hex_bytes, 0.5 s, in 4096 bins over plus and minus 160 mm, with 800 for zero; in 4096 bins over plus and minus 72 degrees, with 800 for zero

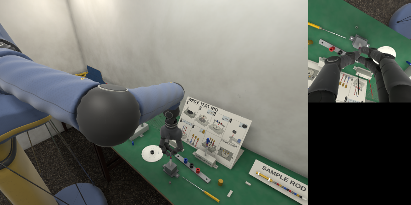R 54 699 635, 0 100 -1, -92 0 39, 0, tips 0 -10 176, 15 12 178, -15 4 176. Base. Camera 1653, -3 52 85, 100 5 0

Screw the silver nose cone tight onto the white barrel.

82C7B48007FD801DB7FFF800800800800800800800800800800800800
